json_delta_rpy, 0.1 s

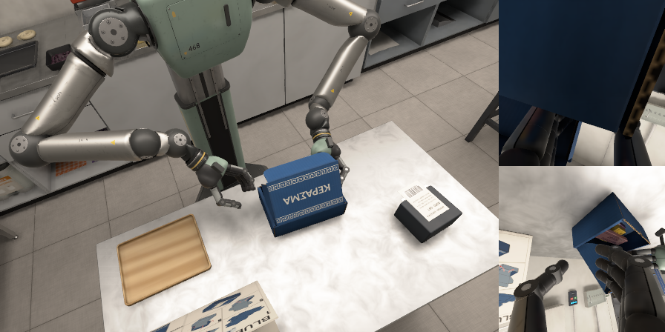R 471 -140 150, 60 40 -70, -50 86 6, 41, tips 0 -30 145, 23 29 147, 0 29 147, -23 29 147. L 572 117 107, 88 -43 -19, 41 90 -17, 0, tips 0 15 143, 23 1 144, 0 0 145, -23 -2 145. Base. Camera 896 -281 867, -56 24 -80, 52 85 -11

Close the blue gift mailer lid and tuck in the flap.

{"right": {"position": {"x": 5.2, "y": -1.4, "z": 8.5}, "rotation": {"roll": -0.3, "pitch": 2.3, "yaw": 3.2}, "grip": 0.36, "thumb": {"thumb_x": 0.0, "thumb_y": -1.8, "thumb_z": 0.0}, "index": {"index_x": 0.0, "index_y": 2.0, "index_z": 0.0}, "middle": {"middle_x": 0.0, "middle_y": 2.0, "middle_z": 0.0}, "ring": {"ring_x": 0.0, "ring_y": 2.2, "ring_z": 0.0}}}
